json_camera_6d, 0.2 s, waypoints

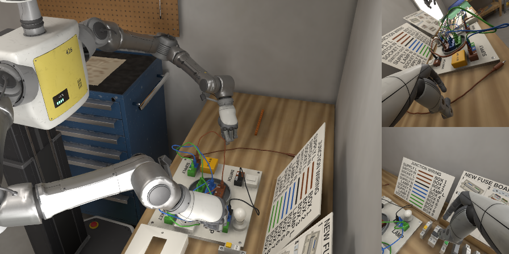R 48 232 953, 8 57 81, 99 5 -14, 14, tips 15 29 134, 16 72 136, 7 47 80, -11 43 71. L 142 58 1572, 3 83 56, -20 -54 82, 7, tips 17 -34 122, 18 -67 123, 7 -47 80, -11 -43 72. Base. Camera 966, -3 -83 -56
{"right": {"position": [0.048, 0.232, 0.953], "rotation": [0.119, -0.817, 0.564, 0.989, 0.050, -0.136], "gripper": 0.014, "thumb": [0.015, 0.029, 0.134], "index": [0.016, 0.072, 0.136], "middle": [0.007, 0.047, 0.080], "ring": [-0.011, 0.043, 0.071]}, "left": {"position": [0.142, 0.058, 1.572], "rotation": [-0.979, 0.135, -0.153, -0.202, -0.543, 0.815], "gripper": 0.007, "thumb": [0.017, -0.034, 0.122], "index": [0.018, -0.067, 0.123], "middle": [0.007, -0.047, 0.080], "ring": [-0.011, -0.043, 0.072]}, "base": [0.000, 0.000, 0.000]}

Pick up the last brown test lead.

{"right": {"position": [0.048, 0.232, 0.953], "rotation": [0.119, -0.818, 0.563, 0.989, 0.050, -0.136], "gripper": 0.014, "thumb": [0.015, 0.029, 0.134], "index": [0.016, 0.071, 0.135], "middle": [0.007, 0.047, 0.080], "ring": [-0.011, 0.043, 0.071]}, "left": {"position": [0.137, 0.081, 1.586], "rotation": [-0.981, 0.135, -0.142, -0.193, -0.541, 0.819], "gripper": 0.007, "thumb": [0.017, -0.034, 0.122], "index": [0.017, -0.067, 0.124], "middle": [0.007, -0.047, 0.081], "ring": [-0.011, -0.043, 0.071]}, "base": [0.000, 0.000, 0.000]}
